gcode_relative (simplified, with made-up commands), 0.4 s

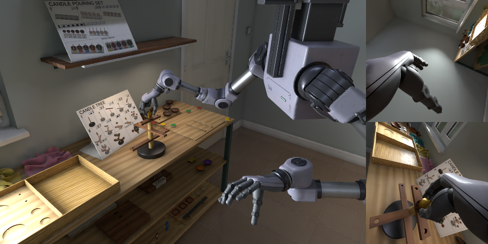R 574 -448 247, -1 0 -100, 100 9 -1, 26, tips 15 25 124, 22 66 126, 5 66 126, -11 40 66, -27 37 59. L 314 365 309, 59 53 -61, -77 13 -62, 96, tips 15 12 123, 26 -105 124, 5 -106 125, -16 -106 122, -40 -102 103. Base. Camera 533 897 851, -10 -89 -44, -99 10 1

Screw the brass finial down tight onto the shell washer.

T1 G91 G1 X0.1 Y0.2 Z-0.5 A0.0 B0.0 C-2.2 S7.3
T1 M100 (thumb) 2.2 22.4 -7.5
T1 M100 (index) -1.3 -10.2 -4.5
T1 M100 (middle) 0.0 -8.8 -5.6
T1 M100 (ring) 0.1 0.4 -5.2
T1 M100 (little) 0.1 -0.1 -2.9
